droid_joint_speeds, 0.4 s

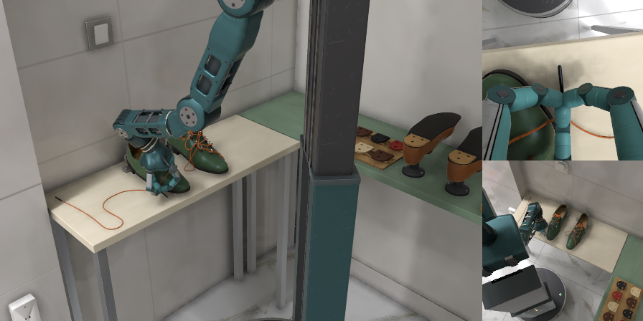R joints 34 18 58 -25 -108 -40, 330 -221 22, 0 0 -100, 100 8 0, 0, tips 0 -8 137, 6 3 137, -8 4 135. Torso joints 828. Base. Camera 148 1215 934, -4 -87 -49, -100 5 -1

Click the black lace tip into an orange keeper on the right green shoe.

[-0.12, -0.40, 0.89, -0.25, 0.12, 0.39, 1.00, 0.000, 0.000, 0.000, 0.000, 0.000, 0.000, 0.000, 0.000, 0.000, 0.000, 0.000, 0.000, 0.000]
